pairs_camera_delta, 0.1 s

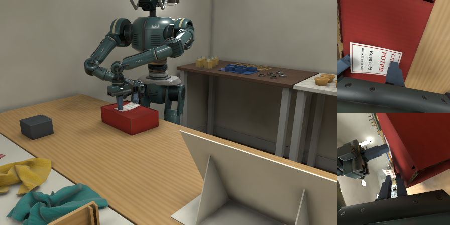R -180 -57 1665, 2 46 -89, 11 88 46, 13. L -252 -25 1593, 1 95 32, -73 23 -65, 0. Base. Camera 586, -1 -95 -32

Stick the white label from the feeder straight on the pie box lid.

R: position x=+10 y=-5 z=+10 rotation rx=+0.2 ry=+0.0 rz=+0.0 | L: position x=+0 y=+4 z=+2 rotation rx=+0.1 ry=+0.0 rz=-0.2 grip=+1 | base forward=+0 left=+0 turn_left=+0.0
